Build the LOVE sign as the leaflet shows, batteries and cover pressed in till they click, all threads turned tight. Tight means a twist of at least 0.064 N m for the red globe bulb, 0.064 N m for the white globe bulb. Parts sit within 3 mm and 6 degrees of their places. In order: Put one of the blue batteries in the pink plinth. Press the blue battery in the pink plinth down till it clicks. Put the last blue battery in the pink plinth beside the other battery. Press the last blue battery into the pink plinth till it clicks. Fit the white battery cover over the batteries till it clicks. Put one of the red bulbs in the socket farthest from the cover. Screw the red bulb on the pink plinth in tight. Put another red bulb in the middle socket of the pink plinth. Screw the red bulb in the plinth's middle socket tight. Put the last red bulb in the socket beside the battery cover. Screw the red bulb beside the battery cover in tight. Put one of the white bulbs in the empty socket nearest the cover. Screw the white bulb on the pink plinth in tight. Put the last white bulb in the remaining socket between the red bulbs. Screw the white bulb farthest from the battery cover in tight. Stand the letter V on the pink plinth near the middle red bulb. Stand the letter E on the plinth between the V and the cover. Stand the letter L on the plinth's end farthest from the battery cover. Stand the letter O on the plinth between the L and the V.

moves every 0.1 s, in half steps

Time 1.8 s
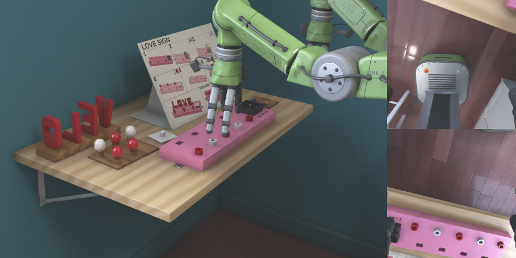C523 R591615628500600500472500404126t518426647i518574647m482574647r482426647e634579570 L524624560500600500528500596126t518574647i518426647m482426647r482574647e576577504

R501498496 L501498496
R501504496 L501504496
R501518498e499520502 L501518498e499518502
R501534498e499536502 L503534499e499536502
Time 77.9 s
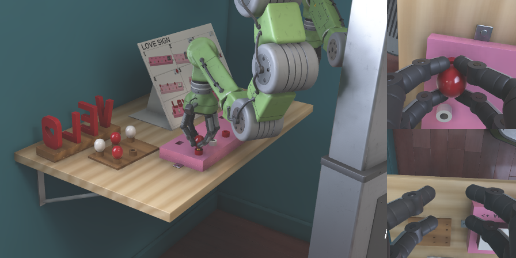C523 R602637698500600500452500412030t518477646i518523647m482523646r482477647e612597625 L511661607500600500415500553003t519509646i518490645m482491645r482510645e540614537

L501502498500620500500
L501502498500618500500
L501504498500618500500
L501502498500618500500
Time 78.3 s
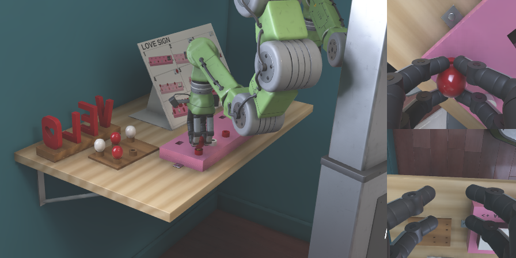C523 R602637698500600500452500412030t518477646i518523647m482523646r482477647e612597625 L511662607500600500487500599003t519509646i518490645m482490645r482510645e541611537

L501502498500618500500
L501502498500618500500
L501502498500618500500
L501502498500618500500
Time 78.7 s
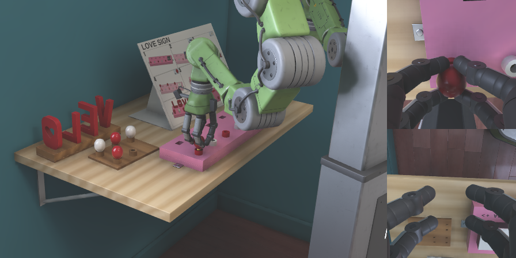C523 R602637698500600500452500412030t518477646i518523647m482523646r482477647e612597625 L511662607500600500568500573003t519509646i518490645m482490645r482510645e541608536

L501502498500618500500
L501502498500614500500
Re500502500 L501502498500588500500e501480498
L501502498500560500500
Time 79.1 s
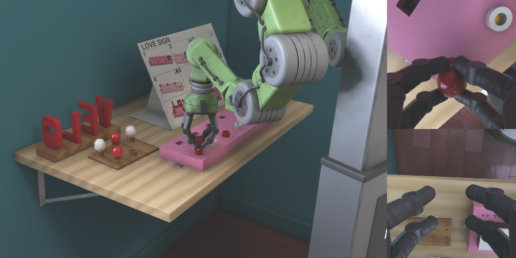C523 R602637698500600500452500412030t518477646i518523647m482523646r482477647e612597625 L511662607500600500600500505003t519509646i518490645m482490645r482510645e541604536

L501502498500546500500
L501502498500542500500
L501502498500542500500
L501502498500534500500
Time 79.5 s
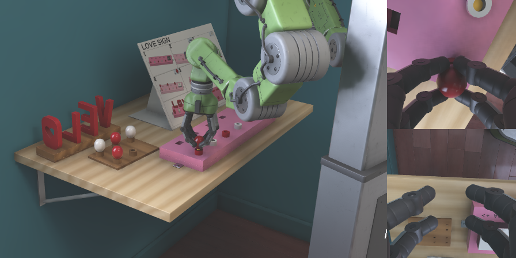C523 R602637698500600500452500412030t518477646i518523647m482523646r482477647e612597625 L511662607500600500596500472003t519509646i518490645m482490645r482510645e541602536

L501502498500518500500
hold
hold
hold
Lt499500499i500504498m500503498r500496498
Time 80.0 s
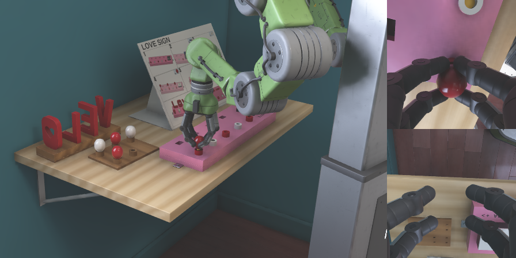C523 R602637698500600500452500412030t518477646i518523647m482523646r482477647e612597625 L511662607500600500594500465003t519509646i518490645m482490645r482510645e541599536

Lt499506500i500496500m500496500r500503500
Lt499510501i500490501m500490501r500509501
Lt499511502i500489502m500489502r500510502
Lt499509501i500490502m500490502r500509501
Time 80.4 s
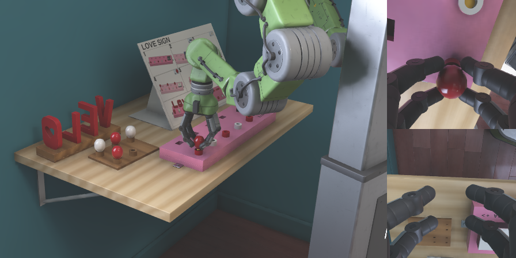C523 R602637698500600500452500412030t518477646i518523647m482523646r482477647e612597625 L511662607500600500594500465019t518518646i518483646m482483646r482517646e541599536

Lt500503501i500496501m500495501r500504501
Li500499500m500499500r500501500
L501498498500496500500t500499500
Re500502500 L501498498500458500500e500496500
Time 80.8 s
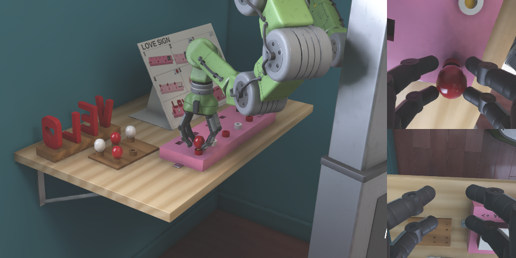C523 R602637698500600500452500412030t518477646i518523647m482523646r482477647e612597625 L511662607500600500594500466026t518521647i518479647m482479647r482521647e541599536

L501500498502412501500
L501500498502388501500
L501498498500384500500
L501498498500382500500
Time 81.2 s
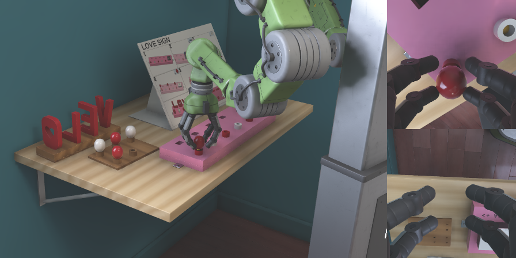C523 R602637698500600500452500412030t518477646i518523647m482523646r482477647e612597625 L511662607500600500592500539026t518521647i518479647m482479647r482521647e541601536

L501498498500384500500
L501500496500384500500
L501500498500382500500
L501498498500382500500
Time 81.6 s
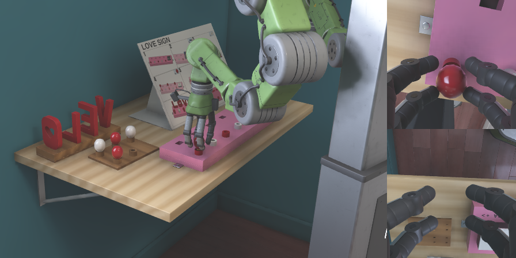C523 R602637698500600500452500412030t518477646i518523647m482523646r482477647e612597625 L511662607500600500529500596026t518521647i518479647m482479647r482521647e541605536

L501498498500384500500
L501498498500384500500
L501500498500384500500
L501500498500384500500
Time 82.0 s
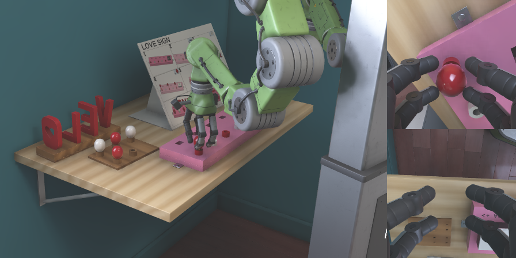C523 R602637698500600500452500412030t518477646i518523647m482523646r482477647e612597625 L511662607500600500445500584026t518521647i518479647m482479647r482521647e541609537

L499500497500382500500
L501498498500382500500
L501498498500384500500
L501500498500384500500
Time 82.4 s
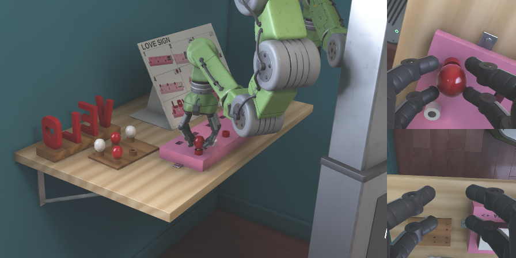C523 R602637698500600500452500412030t518477646i518523647m482523646r482477647e612597625 L511662607500600500401500511026t518521647i518479647m482479647r482521647e540613537

L501500498500384500500
L501498498500384500500
L501498498500382500500
L501498498500384500500
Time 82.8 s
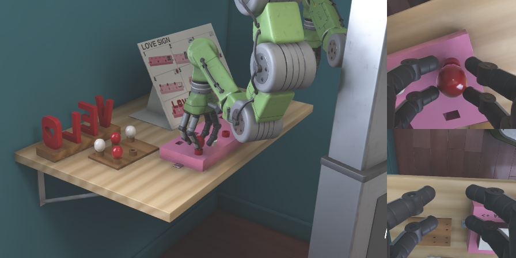C523 R602637698500600500452500412030t518477646i518523647m482523646r482477647e612597625 L511662607500600500421500439026t518521647i518479647m482479647r482521647e540616538

L499498497500384500500
L499500497500384500500
L501500498500384500500
L501498498500382500500
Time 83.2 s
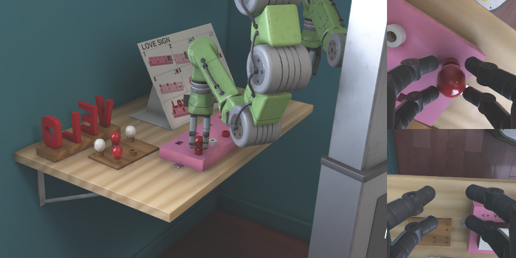C523 R602637698500600500452500412030t518477646i518523647m482523646r482477647e612597625 L511662607500600500507500400026t518521647i518479647m482479647r482521647e540619539

L501498498502384501500
L501498498502384501500
L501500498500386500500
L501500498501406498500
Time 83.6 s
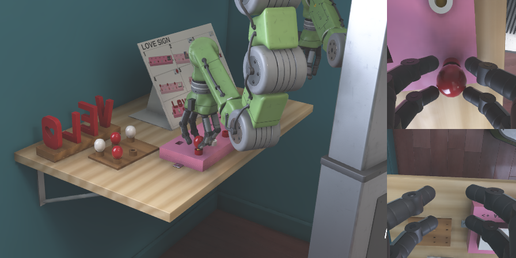C523 R602637698500600500452500412030t518477646i518523647m482523646r482477647e612597625 L511661607500600500574500433026t518521647i518479647m482479647r482521647e540622539

L501498498500432500500
L501498498500444500500
L501500498500446500500
L499500497500460500500
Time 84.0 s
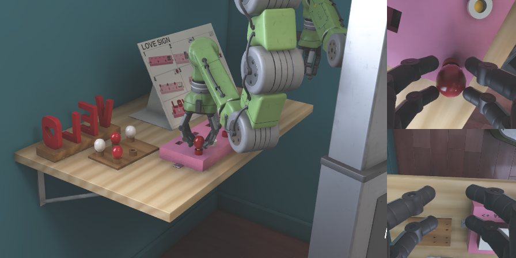C523 R602637698500600500452500412030t518477646i518523647m482523646r482477647e612597625 L511661607500600500599500484026t518521647i518479647m482479647r482521647e539623540

hold
L501498498
L501500498500500500500
hold
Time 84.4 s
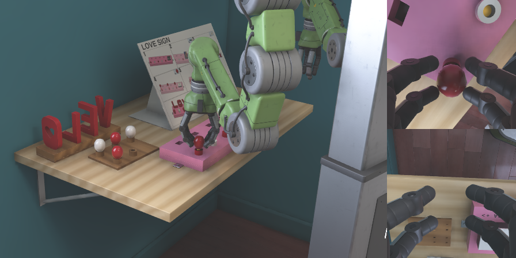C523 R602637698500600500452500412030t518477646i518523647m482523646r482477647e612597625 L511661607500600500600500492026t518521647i518479647m482479647r482521647e539624540

L501498498
hold
Lt500499500
Lt500494500i500505500m500505500r500495500
hold
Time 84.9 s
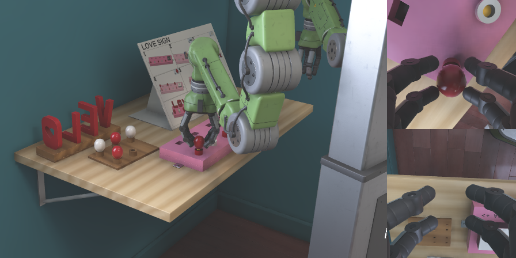C523 R602637698500600500452500412030t518477646i518523647m482523646r482477647e612597625 L511661607500600500600500492023t518519647i518480647m482480647r482520647e539624540

Lt500494500i500505500m500505500r500495500
Lt500494500i500505500m500505500r500495500
Lt500494500i500505500m500505500r500495500
Lt500494500i500505500m500505500r500495500
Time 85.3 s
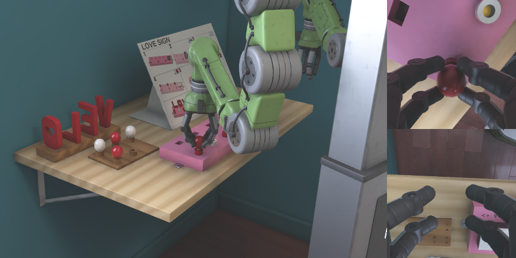C523 R602637698500600500452500412030t518477646i518523647m482523646r482477647e612597625 L511661607500600500600500492010t518512647i518486647m482485647r482514647e539624540

Lt500500499i500505500m500501500r500494500
Li500503500r500500499
Lt500494498i500505498m500507498r500494498
Lt500490496i500509495m500512495r500490495
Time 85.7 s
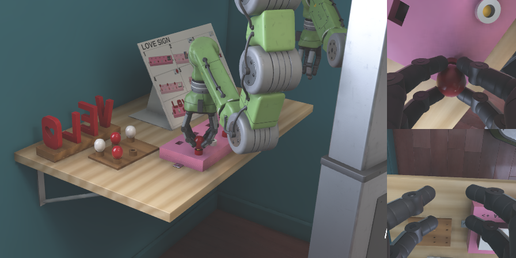C523 R602637698500600500452500412030t518477646i518523647m482523646r482477647e612597625 L511661607500600500600500492008t518512647i518488647m482486647r482513647e539624540

L501500498500530500500t500490497r500489496
L501500498500578500500r500489496
L501498498500608500500r500490496
L499498497502616501500i500508497
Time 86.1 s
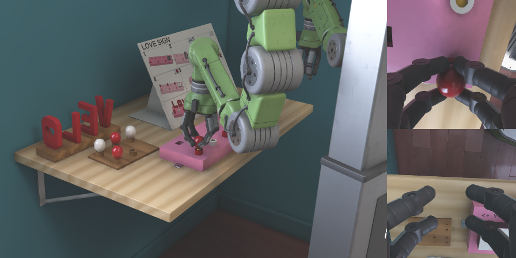C523 R602637698500600500452500412030t518477646i518523647m482523646r482477647e612597625 L511661607500600500584500446002t519508646i518490646m482489646r482511646e539623540

L499500497500616500500
L501500498500618500500
L501498498500616500500
L501498498500616500500
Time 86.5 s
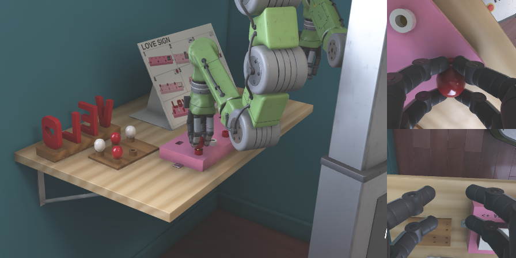C523 R602637698500600500452500412030t518477646i518523647m482523646r482477647e612597625 L511662607500600500523500403002t519508646i518490646m482489646r482510646e540621539

L500500500500618500500
L500500500500618500500
L501498498500616500500
L501498498500616500500
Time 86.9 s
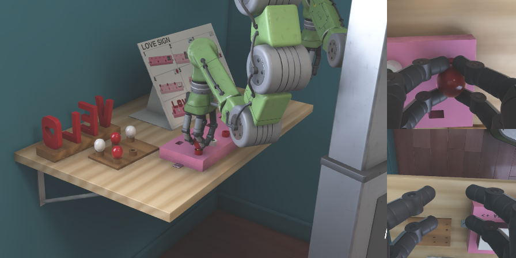C523 R602637698500600500452500412030t518477646i518523647m482523646r482477647e612597625 L511662607500600500432500427002t519508646i518490646m482489646r482510646e540619538

L500500500500616500500
L501500498500616500500
L501498498502616501500
L501500498500616500500
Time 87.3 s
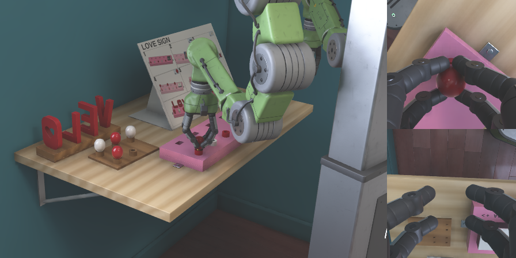C523 R602637698500600500452500412030t518477646i518523647m482523646r482477647e612597625 L511662607500600500400500505002t519508646i518490646m482489646r482510646e540616538

L501500498500618500500
L503498499500618500500
L501498498500616500500
L501500498500616500500
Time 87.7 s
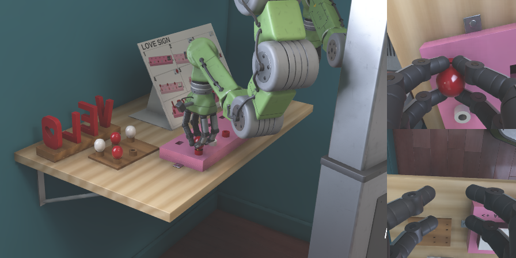C523 R602637698500600500452500412030t518477646i518523647m482523646r482477647e612597625 L511662607500600499440500580002t519508646i518490646m482489646r482510646e540613537

L501500498502616501500
L501500498502616501500
L501500498500616500500i501508497m501508497r501491496
L501500498500618500500
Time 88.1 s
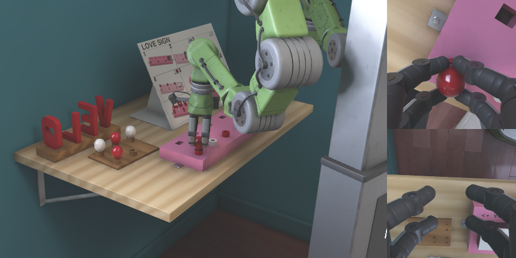C523 R602637698500600500452500412030t518477646i518523647m482523646r482477647e612597625 L511662607499600500522500598002t519508646i518490646m482489646r482510646e541610537

L501500498500618500500t498495498i501508497m501508497r501491496
L501500498500616500500i501508497m501508497r501492497
L501500498500616500500i501509497m501508497r501492497
L501500498500618500500i501508497m501508497r501492497
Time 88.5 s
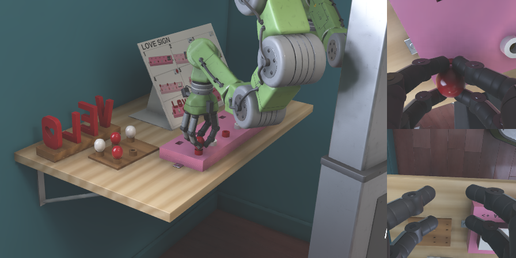C523 R602637698500600500452500412030t518477646i518523647m482523646r482477647e612597625 L511662607500600500589500545002t519508646i518490646m482489646r482510646e541606536

L501500498500600500500i501509497m501509497r501491497
L501500498500572500500i502508497m502508497r502491497
L499500497500554500500i502508496m502509496r502491496
L499500497500550500500i502508496m502509496r502492496
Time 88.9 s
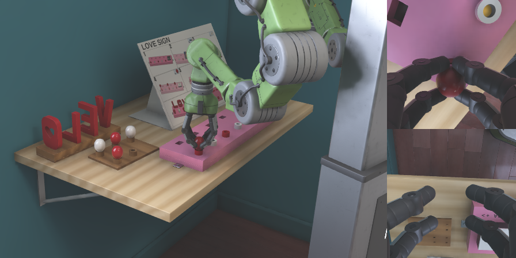C523 R602637698500600500452500412030t518477646i518523647m482523646r482477647e612597625 L511662607500600500599500487002t519508646i518490646m482489646r482510646e541604536

L501500498500546500500i502508496m502508496r502492496
L501498498500530500500i502508497m502508497r502491496
Li502508497m502508497r502491496
Li502508497m502508497r502491496
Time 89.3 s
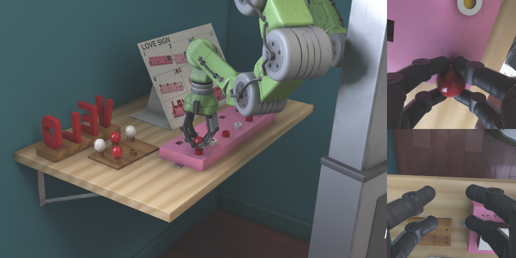C523 R602637698500600500452500412030t518477646i518523647m482523646r482477647e612597625 L511662607500600500593500464002t519508646i518490646m482489646r482510646e541599536

Li502508497m502508497r502492497
Li502508497m502508497r502492497
Li502508497m502508497r502492497
Lt499494497i502508497m502508497r502491496
L499498497i502508497m502508497r502491496
Li502508497m502508497r502491496
Li502508497m502508497r502491497
Li502508497m502508497r502491497
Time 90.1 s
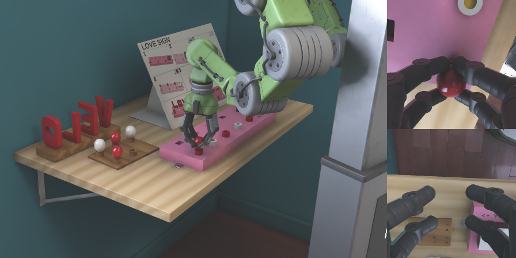C523 R602637698500600500452500412030t518477646i518523647m482523646r482477647e612597625 L511662607500600500594500465002t519508646i518490646m482489646r482510646e541599536

Li502508497m502508497r502491497
Lt499497499i501504499m501505499r501495498
L499500497t500499500i500501500m500501500r500499500
Lt500501500i500499500m500499500r500501500
Lt500501500i500498500m500498500r500501500
Lt500502499i500497499m500497499r500502499
Lt499503500i500497500m500497500r500503500
Lt499510500i500491500m500491500r500509500
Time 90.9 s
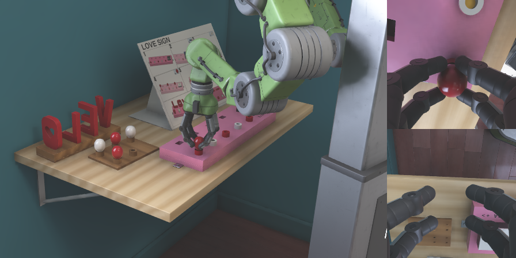C523 R602637698500600500452500412030t518477646i518523647m482523646r482477647e612597625 L511662607500600500594500465008t519511646i518487646m482486646r482513646e541599536

Lt499512500i500489501m500491501r500510500
Lt499511500i500492501m500494501
Lt500503500i500498500m500499500r500502500
L501498498500478500500t500499500i500501500
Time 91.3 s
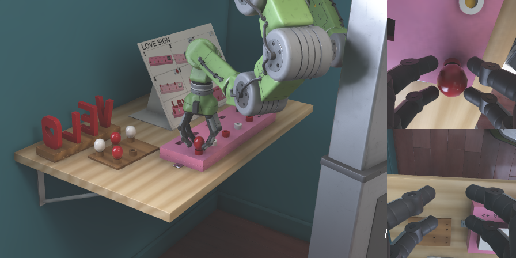C523 R602637698500600500452500412030t518477646i518523647m482523646r482477647e612597625 L511662607500600500594500465029t518523646i518478647m482479647r482522646e541599536

L501498498500434500500
L501498498500398500500
L501500498500386500500t500499500
L501500498500384500500
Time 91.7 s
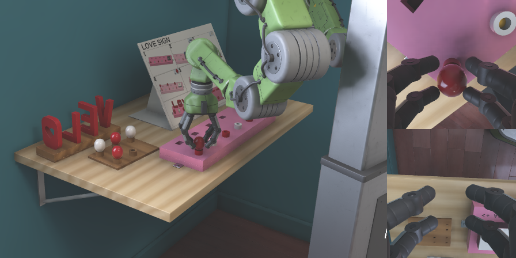C523 R602637698500600500452500412030t518477646i518523647m482523646r482477647e612597625 L511662607500600500596500529025t518521646i518480646m482480646r482521646e541602536

L501498498500382500500
L501498498502384501500
L501500498502384501500
L501500498500384500500
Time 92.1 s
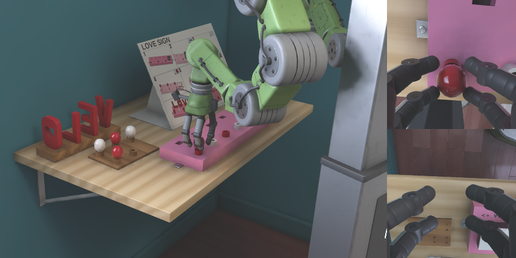C523 R602637698500600500452500412030t518477646i518523647m482523646r482477647e612597625 L511662607500600501539500592025t518520646i518480646m482480646r482521646e541606536

L501500498500384500500
L501498498500384500500
L501498498500384500500
L501500498500384500500
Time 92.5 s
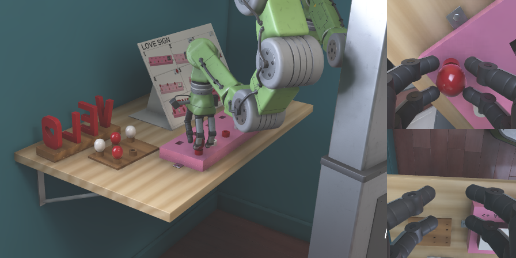C523 R602637698500600500452500412030t518477646i518523647m482523646r482477647e612597625 L511662607500600500455500589025t518520646i518480646m482480646r482521646e541610536

L501500498500384500500
L499500497500384500500
L499498497500382500500
L501498498500384500500
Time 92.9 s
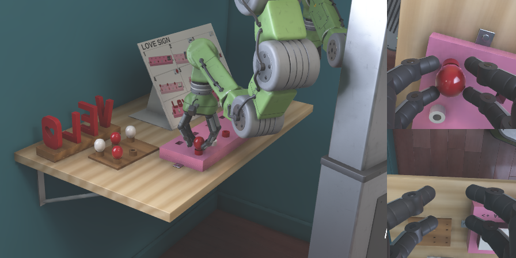C523 R602637698500600500452500412030t518477646i518523647m482523646r482477647e612597625 L511662607500600500403500523025t518520646i518480646m482480646r482521646e540613537

L501500498500384500500
L501500498500384500500
L501500498500382500500
L501500498500382500500
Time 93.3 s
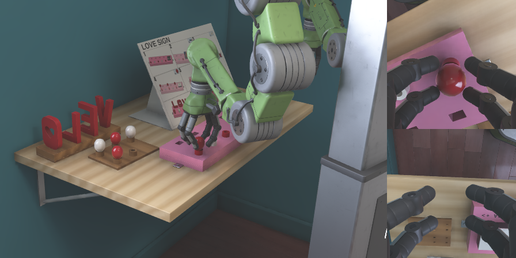C523 R602637698500600500452500412030t518477646i518523647m482523646r482477647e612597625 L511662607500600500414500449025t518520646i518480646m482480646r482521646e540617538

L501500498502384501500
L501498498502384501500
L501498498501384498500
L499498497500384500500
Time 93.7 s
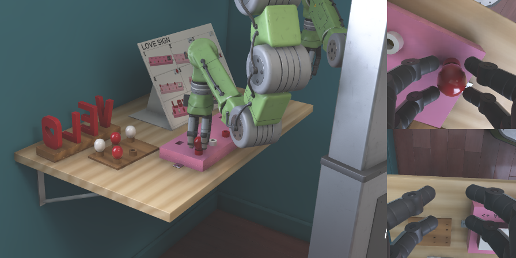C523 R602637698500600500452500412030t518477646i518523647m482523646r482477647e612597625 L511662607500600500495500400025t518520646i518480646m482480646r482521646e540620539

L501500498500384500500
L501500498500384500500
L501500498500384500500
L501500498500396500500
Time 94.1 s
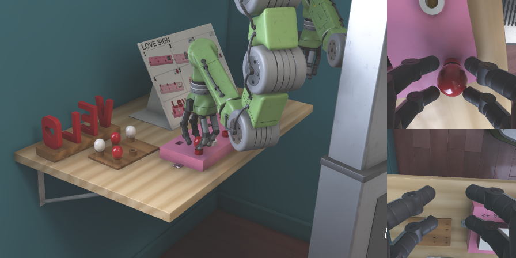C523 R602637698500600500452500412030t518477646i518523647m482523646r482477647e612597625 L511662607500600500573500432025t518520646i518480646m482480646r482521646e539622539

L501498498502422501500
L501498498502442501500
L499498497500450500500
L499500497500452500500
